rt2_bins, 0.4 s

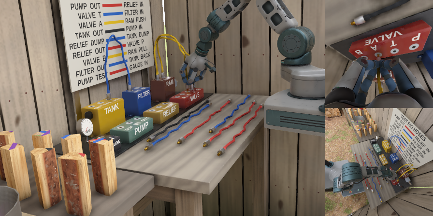R 678 -146 106, 51 -7 -86, 71 60 37, 5, tips 0 -8 156, 9 0 157, 0 16 156, -18 0 156. Base. Camera -335 1281 445, 62 -74 -26, -78 -63 -7

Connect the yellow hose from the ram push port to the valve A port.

0 130 127 122 128 128 128 255 128 128 128 128 128 128 128 128 128 128 128 128 128 128 128
